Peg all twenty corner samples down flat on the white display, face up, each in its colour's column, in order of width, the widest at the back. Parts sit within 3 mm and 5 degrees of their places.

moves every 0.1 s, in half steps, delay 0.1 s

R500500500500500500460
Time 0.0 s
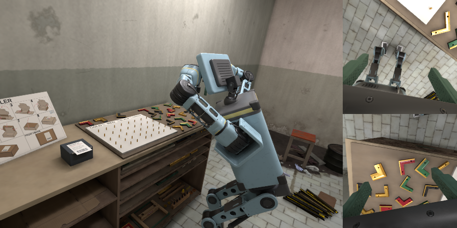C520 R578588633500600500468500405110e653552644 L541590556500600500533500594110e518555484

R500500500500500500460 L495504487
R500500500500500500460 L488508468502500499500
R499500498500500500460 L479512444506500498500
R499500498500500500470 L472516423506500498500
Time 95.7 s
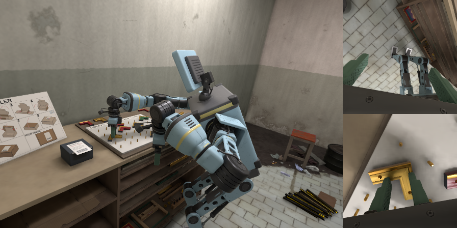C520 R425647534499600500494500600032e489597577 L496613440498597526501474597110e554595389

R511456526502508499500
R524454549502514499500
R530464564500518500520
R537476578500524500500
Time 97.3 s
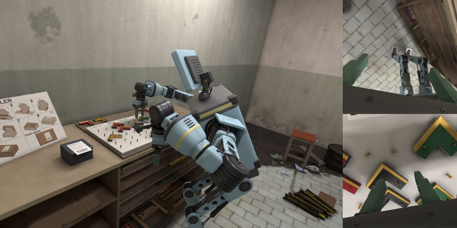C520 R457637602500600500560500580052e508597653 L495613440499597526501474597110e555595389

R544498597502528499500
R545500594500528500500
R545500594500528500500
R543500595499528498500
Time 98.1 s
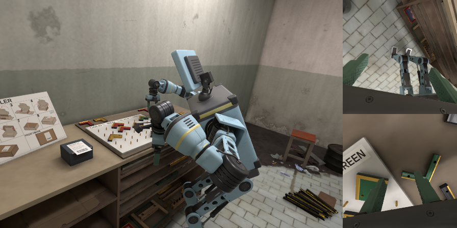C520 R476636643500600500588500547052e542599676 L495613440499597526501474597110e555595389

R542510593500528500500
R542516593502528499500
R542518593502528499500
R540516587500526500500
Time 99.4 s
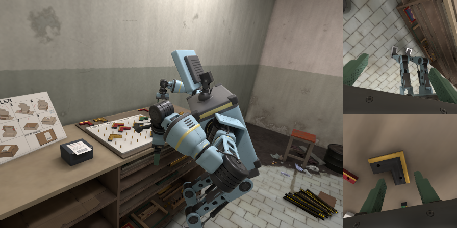C520 R494641680500600500599500511052e570598681 L495613440499597526501474597110e555595389

R501534485
R500544489
R500548494
R499538498
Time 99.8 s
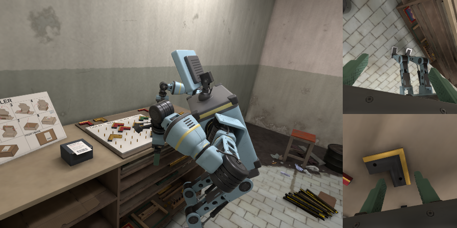C520 R494648677500600500599500511052e571598681 L495613440499597526501474597110e555595389

R500524500
R500510500
hold
R500500500500500500460
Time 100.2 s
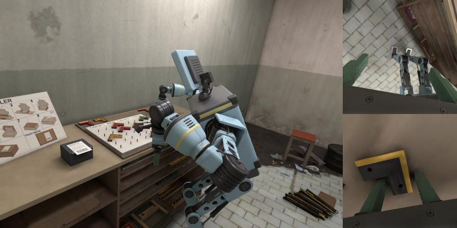C520 R494654677500600500599500511052e571598681 L495613440499597526501474597110e555595389

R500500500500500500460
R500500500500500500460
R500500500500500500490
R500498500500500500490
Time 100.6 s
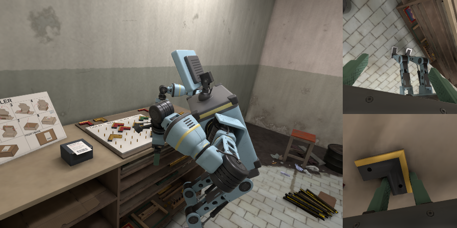C520 R494654677500600500599500511036e571598681 L495613440499597526501474597110e555595389

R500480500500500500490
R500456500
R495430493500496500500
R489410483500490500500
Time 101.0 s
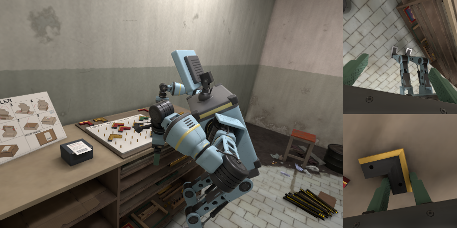C520 R494647677500600500599500511036e571598681 L495613440499597526501474597110e555595389

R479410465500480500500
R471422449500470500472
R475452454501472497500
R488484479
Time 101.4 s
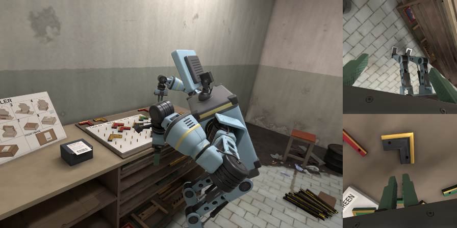C520 R489629669500600500596500528005e563598680 L495613440499597526501474597110e555595389

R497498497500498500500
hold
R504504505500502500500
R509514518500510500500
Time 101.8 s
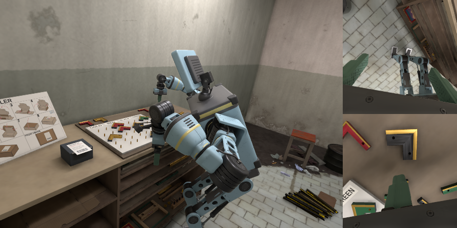C520 R488628667500600501595500530000e560598680 L495613440499597526501474597110e554595389

R517526534498518501500
R523544547498522501500
R523554545500522500540
R517546534500516500540
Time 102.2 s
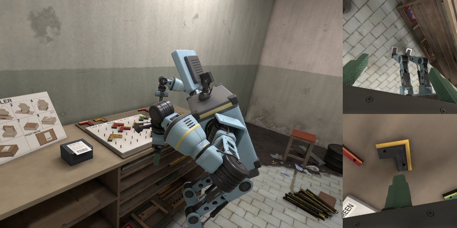C520 R492636675500600500598500518000e566598681 L495613440499597526501474597110e555595389

R510530522500510500540
R503514509500504500532
hold
R500500500
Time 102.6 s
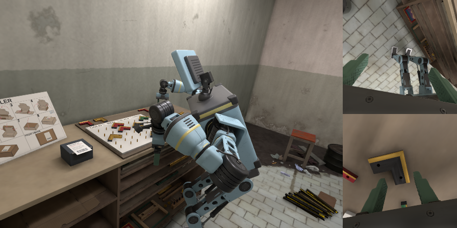C520 R494641679500600500599500511052e570597681 L495613440499597526501474597110e555595389

hold
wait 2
R499514492
R501532485
R502544487
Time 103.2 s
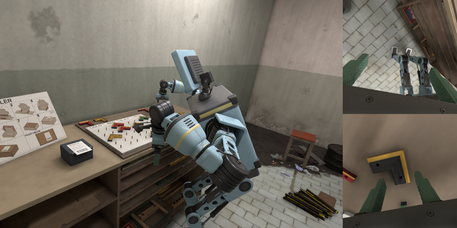C520 R494643678500600500599500512052e570598681 L495613440499597526501474597110e555595389

R500548494
R499542498
R500528500
R500514500
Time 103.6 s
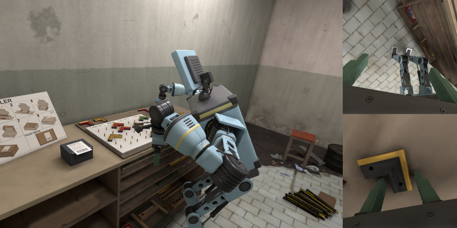C520 R494653677501600500599500511052e571598681 L495613440499597526501474597110e555595389

hold
hold
R502500499501500502460
R502500499501500502460
R500500500500500500460
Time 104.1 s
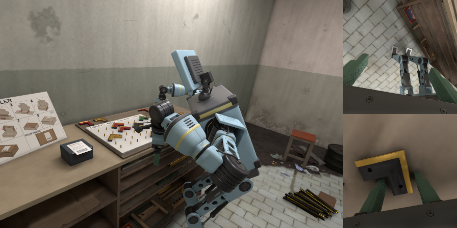C520 R494654677500600500599500512049e571598681 L495613440499597526501474597110e555595389

R498500501500500500464
R500496500
R500476500
R499450498500498500500
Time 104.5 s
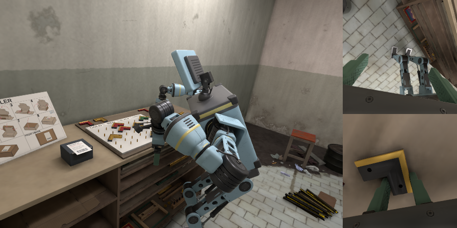C520 R494654677500600500599500512036e571598681 L495613440499597526501474597110e555595389

R494424489499494498500
R488410479499488498500
R478412463502478499500
R471424449502470499500
